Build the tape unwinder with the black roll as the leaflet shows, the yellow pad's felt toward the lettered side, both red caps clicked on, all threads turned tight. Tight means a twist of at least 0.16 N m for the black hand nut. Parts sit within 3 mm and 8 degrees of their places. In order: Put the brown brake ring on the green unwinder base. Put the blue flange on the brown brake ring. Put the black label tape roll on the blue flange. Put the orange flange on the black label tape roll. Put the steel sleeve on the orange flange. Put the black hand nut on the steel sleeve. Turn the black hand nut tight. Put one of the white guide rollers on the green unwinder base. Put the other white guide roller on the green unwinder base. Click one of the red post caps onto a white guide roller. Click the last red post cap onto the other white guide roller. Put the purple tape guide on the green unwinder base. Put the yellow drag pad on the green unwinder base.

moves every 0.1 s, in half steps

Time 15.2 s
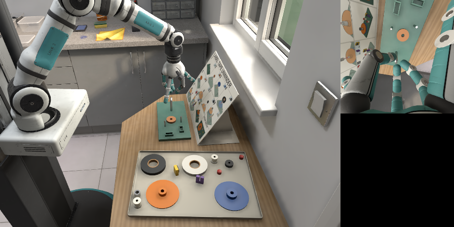C538 R502663500500600500421500561017t500482647i611464631m510513647r490513646l389464631e427550453

R491458487500552500500t500489500m507511499r493510500
R485500476500560500500t500489500m507510499r493510500
R482544471500562500500t500489500m507509499r493510500l499500499
R485566476500562500500t500489500m507510500r493510500
R491570487500564500500t500492500
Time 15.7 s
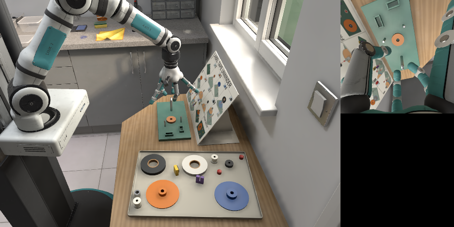C538 R499670495500600500465500594052t500465646i611464631m520527646r480527646l388464630e426549452

R494570492500564500500
R495568495500560500500
R497562497500556498500
R499554498500548498500
R499546498500534500500
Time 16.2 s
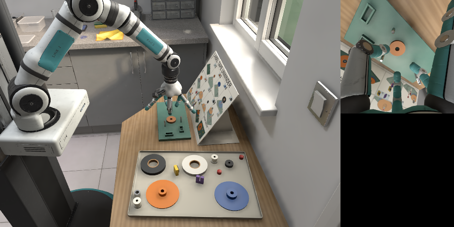C538 R498687495500600500515500599058t500463647i611464631m522530646r478530646l389464631e433555455

R499534498500520500500
R498516500
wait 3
R499498498
hold
hold
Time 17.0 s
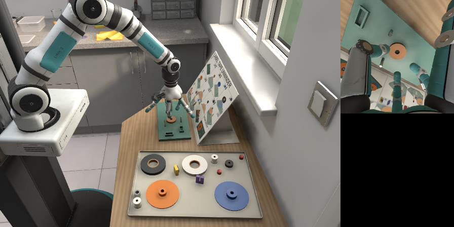C538 R499690495500600500521500598058t500463647i611464631m522530646r478530646l389464631e435558457

R499498498
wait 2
R497518497500502498500
R497538497
R497542497
R499532498
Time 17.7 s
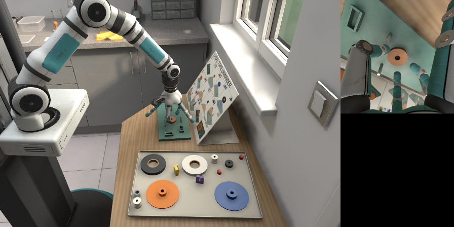C538 R498697494500600500522500598058t500463647i611464631m522530646r478530646l389464631e437561458

R498518500502500500500
hold
hold
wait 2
R499498498
R499502498
